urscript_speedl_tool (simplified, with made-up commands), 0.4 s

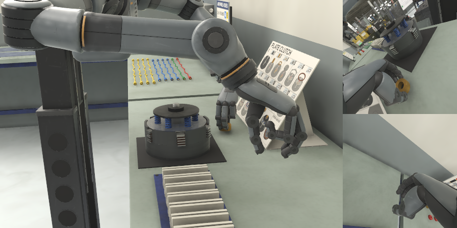R 171 292 728, -1 100 1, 98 1 -20, 29, tips 17 24 124, 26 70 125, 6 70 125, -13 40 67. L 163 464 1384, 1 100 0, 37 0 93, 34, tips 16 -22 123, 26 -73 125, 6 -72 124, -13 -41 58. Base. Camera 493, -1 29 96, 100 4 0

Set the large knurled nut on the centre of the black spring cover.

right: speedl(in_tool([0.000, 0.000, 0.000, 0.00, 0.00, 0.00]), a=5)
right: rq_move(178)
right: set_thumb([0.000, 0.000, 0.000])
right: set_index([0.000, 0.000, 0.000])
right: set_middle([0.000, 0.000, 0.000])
right: set_ring([0.000, 0.000, 0.000])
left: speedl(in_tool([0.028, -0.085, -0.153, -0.04, -0.11, 0.28]), a=5)
left: rq_move(203)
left: set_thumb([0.000, 0.000, 0.000])
left: set_index([0.000, 0.000, 0.000])
left: set_middle([0.000, 0.000, 0.000])
left: set_ring([0.000, -0.002, -0.002])
set_base([0.000, 0.000, 0.000])
